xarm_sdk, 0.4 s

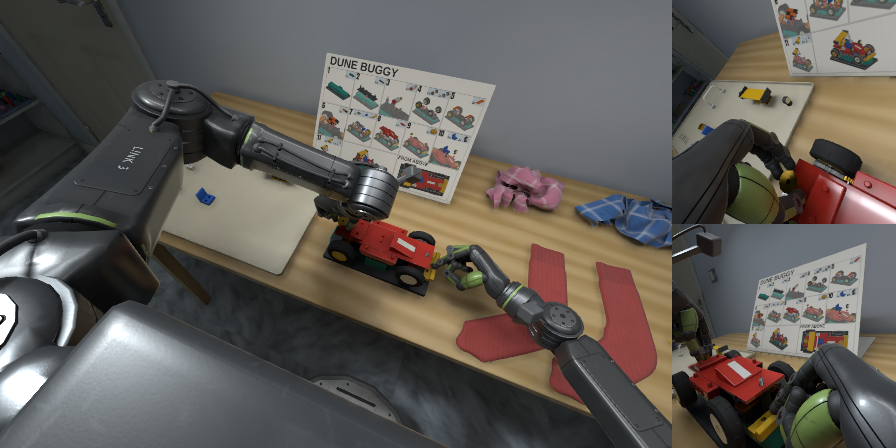R 441 -62 63, -5 85 -52, 89 28 37, 0, tips 21 44 80, 19 41 122, 6 43 75, -10 40 66, -22 39 60. L 448 160 98, -1 -1 -100, -59 -81 1, 20, tips 20 -27 123, 23 -64 124, 5 -61 123, -9 -40 60, -22 -40 54. Base. Head 22 55. Camera 88 28 625, 53 22 -82, 38 -93 0
right.set_servo_cartesian([441.1, -62.1, 63.2, 145.1, -50.3, 135.4])
right.set_gripper_position(0)
right.move_thumb(20.9, 44.3, 80.4)
right.move_index(19.0, 41.0, 121.7)
right.move_middle(5.7, 43.1, 74.6)
right.move_ring(-9.8, 40.3, 66.2)
right.move_little(-22.4, 39.0, 59.6)
left.set_servo_cartesian([447.7, 159.6, 98.0, 179.4, 0.3, -36.3])
left.set_gripper_position(181)
left.move_thumb(19.6, -27.4, 123.4)
left.move_index(23.5, -64.2, 124.5)
left.move_middle(5.4, -61.5, 123.3)
left.move_ring(-9.3, -39.9, 59.5)
left.move_little(-21.5, -39.6, 53.7)
base.move(0.0, 0.0, 0.0)
head.move(22.3, 54.7)

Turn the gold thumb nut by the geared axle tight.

right.set_servo_cartesian([440.5, -64.5, 57.7, 145.7, -50.0, 134.9])
right.move_thumb(20.9, 43.7, 79.7)
right.move_index(19.4, 36.2, 119.3)
right.move_middle(5.9, 43.6, 74.9)
right.move_ring(-9.8, 40.3, 66.1)
right.move_little(-22.4, 39.0, 59.5)
left.set_servo_cartesian([448.9, 161.0, 97.5, 179.4, 0.3, -38.1])
left.set_gripper_position(113)
left.move_thumb(16.0, -38.0, 121.3)
left.move_index(22.5, -60.1, 123.2)
left.move_middle(6.2, -58.6, 122.9)
left.move_ring(-10.0, -40.0, 64.5)
left.move_little(-21.0, -38.9, 58.0)
base.move(0.0, -0.1, 0.0)
